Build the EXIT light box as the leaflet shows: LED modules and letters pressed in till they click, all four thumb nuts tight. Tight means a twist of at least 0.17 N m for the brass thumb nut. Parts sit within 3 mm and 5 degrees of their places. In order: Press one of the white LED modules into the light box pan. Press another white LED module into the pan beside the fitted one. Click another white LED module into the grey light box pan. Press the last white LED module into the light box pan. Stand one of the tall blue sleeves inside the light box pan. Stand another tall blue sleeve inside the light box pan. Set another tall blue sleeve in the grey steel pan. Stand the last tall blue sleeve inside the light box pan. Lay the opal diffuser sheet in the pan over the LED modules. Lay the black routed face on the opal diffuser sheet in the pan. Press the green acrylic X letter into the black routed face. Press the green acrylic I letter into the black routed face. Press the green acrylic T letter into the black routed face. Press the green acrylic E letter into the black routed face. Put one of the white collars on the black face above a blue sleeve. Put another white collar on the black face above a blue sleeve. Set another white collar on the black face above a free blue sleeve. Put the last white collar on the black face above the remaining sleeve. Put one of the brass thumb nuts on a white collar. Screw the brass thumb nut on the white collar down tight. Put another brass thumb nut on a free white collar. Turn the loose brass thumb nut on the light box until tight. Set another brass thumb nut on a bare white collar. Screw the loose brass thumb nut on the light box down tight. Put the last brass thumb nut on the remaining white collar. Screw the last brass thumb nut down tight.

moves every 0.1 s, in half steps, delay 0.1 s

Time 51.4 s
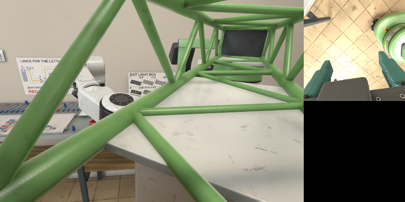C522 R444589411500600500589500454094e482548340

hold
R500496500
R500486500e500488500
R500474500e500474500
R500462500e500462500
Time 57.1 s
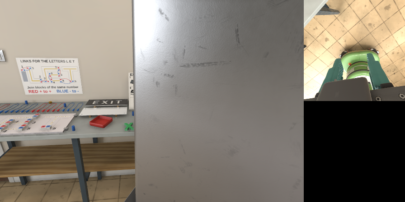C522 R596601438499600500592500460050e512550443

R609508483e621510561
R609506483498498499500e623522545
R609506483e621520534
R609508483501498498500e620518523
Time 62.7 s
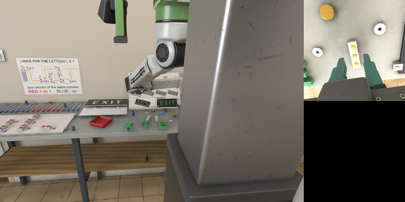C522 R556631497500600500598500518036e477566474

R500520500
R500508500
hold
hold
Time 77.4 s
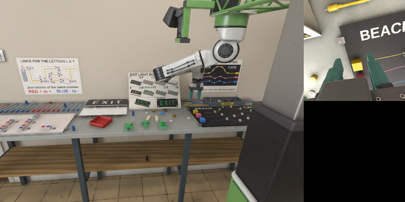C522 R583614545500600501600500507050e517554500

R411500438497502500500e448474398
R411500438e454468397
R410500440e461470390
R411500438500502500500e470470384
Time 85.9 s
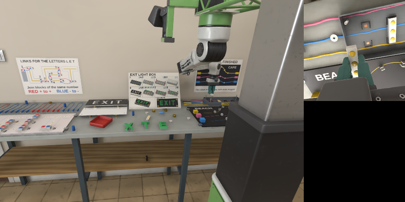C522 R631614585500600499599500510017e559550540

R538534530
R519546519
R505554511
R499550504
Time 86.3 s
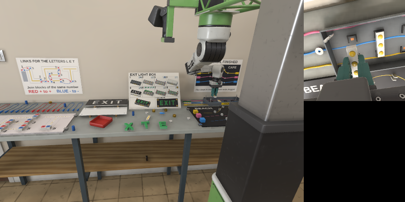C522 R639622590500600500599500510017e574550540

R499538502
R500524500
hold
hold
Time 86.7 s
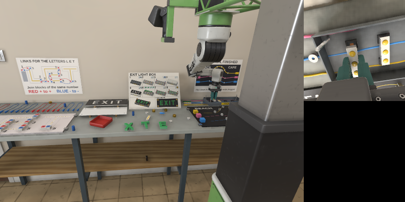C522 R639629590500600500599500510017e576554538

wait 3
R497500500
hold
hold
R500498500
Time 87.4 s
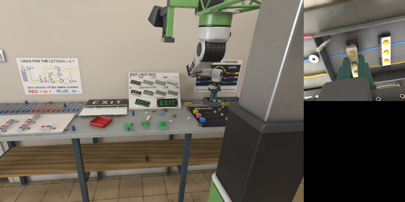C522 R638629590500600500599500510017e576554538

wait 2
R500506500500498500500
R500512500
R501518498
R501520498
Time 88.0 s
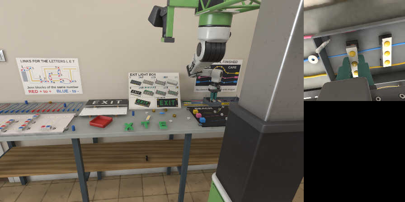C522 R638631590500600500599500511017e576555538

R501518498
R500516500
R500516500
R500516500
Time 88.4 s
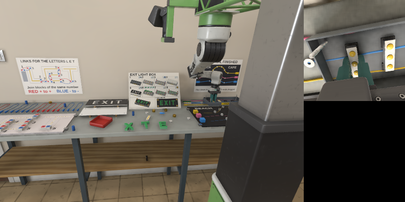C522 R638635590500600500599500511017e578556537

R500518500
R500522500
hold
hold
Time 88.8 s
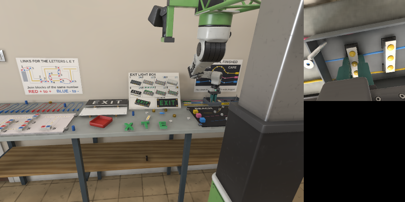C522 R639635590500600500599500511017e579556537

R500512500e503496502
R500504500
R500502500
R500502500
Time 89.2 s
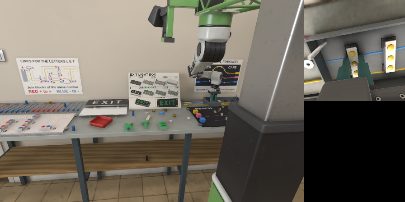C522 R639635590500600500599500511017e578555538

hold
hold
R500500500
hold
hold
hold
R500500500500500500513
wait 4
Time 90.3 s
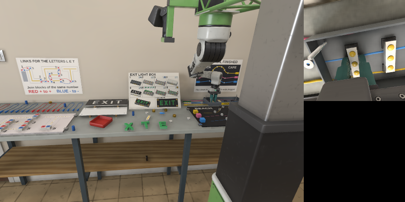C522 R639635590500600500599500511026e578556538

hold
R500494500
R500486500
R498470499
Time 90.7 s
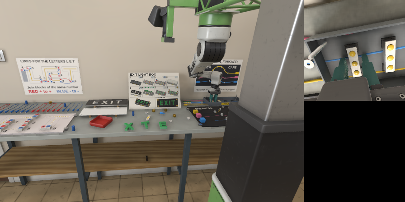C522 R639634590500600500599500511030e578555538

R498448499
R497432500
R491426496
R478432486497502500520
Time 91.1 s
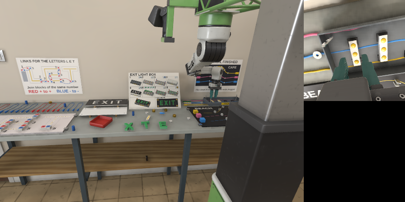C522 R638623590500600501599500511030e574552539

R457450474e438486504
R437472461499504502500
R418488453500506500500
R409498449500506500500
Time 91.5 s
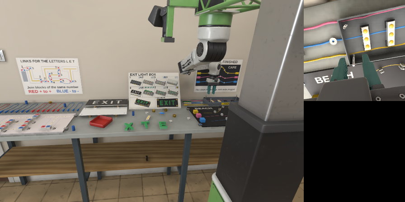C522 R630614585500600500600500509032e561550540

R404502445499506502500e395518464
R405504443497506500500e401514460
R405502443497506500500e401512453
R405502443499506502500e406512446
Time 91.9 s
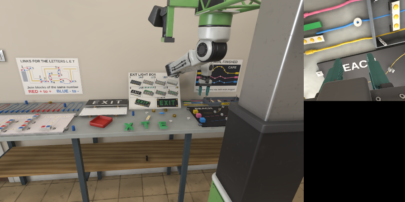C522 R607614573500600500600500504050e538554532

R404502445500508500500e407508440
R404502445498508499500e411506435
R403502442497506500500e414502431
R405502443499506502500e420498427
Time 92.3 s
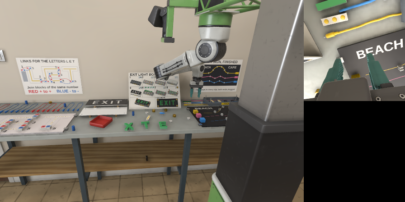C522 R587614561501600501600499499050e518556520

R404502445499506502500e424496420
R404502445497506500500e428492416
R404502445497506500500e431488411
R404502445500506500500e437482407
